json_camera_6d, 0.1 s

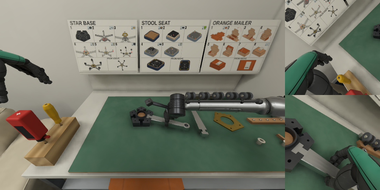R 129 142 509, -2 84 54, 31 -51 80, 28, tips 15 26 125, 24 68 126, 6 68 126, -10 42 56, -22 42 51. L -362 -21 302, 1 84 54, -20 53 -82, 96, tips 15 12 123, 21 -106 124, 4 -106 125, -13 -107 122, -28 -104 102. Base. Head 0 20. Camera 431, 0 -84 -54
{"right": {"position": [0.129, 0.142, 0.509], "rotation": [-0.951, -0.184, 0.248, 0.308, -0.509, 0.804], "gripper": 0.028, "thumb": [0.015, 0.026, 0.125], "index": [0.024, 0.068, 0.126], "middle": [0.006, 0.068, 0.126], "ring": [-0.010, 0.042, 0.056], "little": [-0.022, 0.042, 0.051]}, "left": {"position": [-0.362, -0.021, 0.302], "rotation": [0.980, 0.099, -0.171, -0.198, 0.531, -0.824], "gripper": 0.096, "thumb": [0.015, 0.012, 0.123], "index": [0.021, -0.106, 0.124], "middle": [0.004, -0.106, 0.125], "ring": [-0.013, -0.107, 0.122], "little": [-0.028, -0.104, 0.102]}, "base": [0.000, 0.000, 0.000], "head": [0.001, 0.352]}

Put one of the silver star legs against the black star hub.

{"right": {"position": [0.129, 0.144, 0.509], "rotation": [-0.951, -0.183, 0.248, 0.308, -0.508, 0.804], "gripper": 0.031, "thumb": [0.015, 0.024, 0.125], "index": [0.024, 0.071, 0.126], "middle": [0.006, 0.070, 0.126], "ring": [-0.011, 0.042, 0.056], "little": [-0.021, 0.041, 0.051]}, "left": {"position": [-0.362, -0.021, 0.302], "rotation": [0.980, 0.099, -0.171, -0.198, 0.531, -0.824], "gripper": 0.096, "thumb": [0.015, 0.012, 0.123], "index": [0.021, -0.106, 0.124], "middle": [0.004, -0.106, 0.125], "ring": [-0.013, -0.107, 0.122], "little": [-0.028, -0.104, 0.102]}, "base": [0.000, 0.000, 0.000], "head": [0.002, 0.352]}
